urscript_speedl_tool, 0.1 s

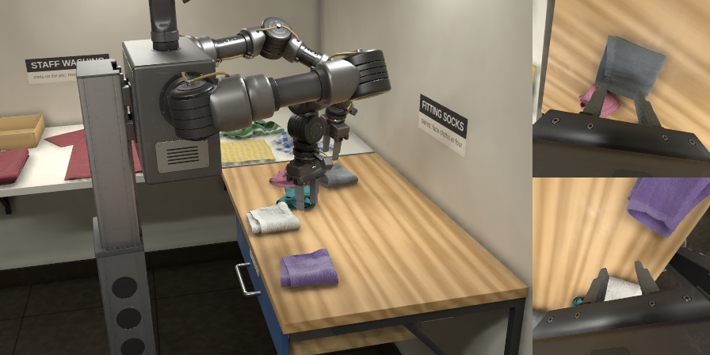R 86 681 1531, 0 100 0, -67 0 -74, 47. L 191 701 1978, -10 98 18, 46 21 -86, 48. Base. Camera 1608, -1 37 93, 100 3 0

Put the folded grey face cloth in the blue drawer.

speedl(in_tool([0.002, 0.003, -0.002, 0.00, 0.00, 0.00]), a=5) # right
rq_move(148) # right
speedl(in_tool([0.000, 0.000, 0.000, 0.00, 0.00, 0.00]), a=5) # left
rq_move(143) # left
set_base([0.000, 0.000, -0.28])
